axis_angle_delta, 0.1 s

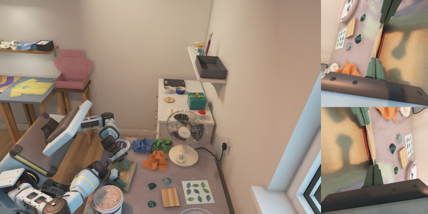R 602 -88 40, 69 16 -71, 72 1 70, 2. L 608 37 39, 63 -42 -65, -72 0 -70, 2. Base. Camera 786 -988 1129, 0 86 -52, 100 3 6

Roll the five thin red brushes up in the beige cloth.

right position: -0.4 0.0 -0.4; rotation: -0.03 -1.00 0.00 2.7; gripper: 0.3
left position: -0.5 0.1 -0.4; rotation: 0.10 -1.00 0.01 2.8; gripper: 0.3
base: 0.0 0.0 0.0
